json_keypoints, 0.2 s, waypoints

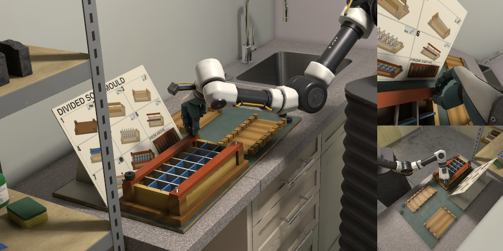R 548 -301 113, 0 0 -100, -4 -100 0, 20, tips 16 28 125, 24 62 126, 6 63 125, -10 42 61, -21 40 55. Base. Camera 1240 1172 815, -39 -84 -39, -90 44 -6
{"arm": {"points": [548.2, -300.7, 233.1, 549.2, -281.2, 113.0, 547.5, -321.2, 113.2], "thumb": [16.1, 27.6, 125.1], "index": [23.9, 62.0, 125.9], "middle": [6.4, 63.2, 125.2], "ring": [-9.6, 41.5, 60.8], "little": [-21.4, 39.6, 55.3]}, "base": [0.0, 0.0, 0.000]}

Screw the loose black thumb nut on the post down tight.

{"arm": {"points": [547.5, -302.3, 232.9, 547.3, -281.9, 112.9, 547.7, -323.5, 113.0], "thumb": [16.1, 26.6, 125.1], "index": [23.9, 65.0, 125.9], "middle": [6.4, 64.3, 125.3], "ring": [-9.7, 41.7, 60.6], "little": [-21.2, 39.6, 55.3]}, "base": [-0.1, 0.0, 0.000]}
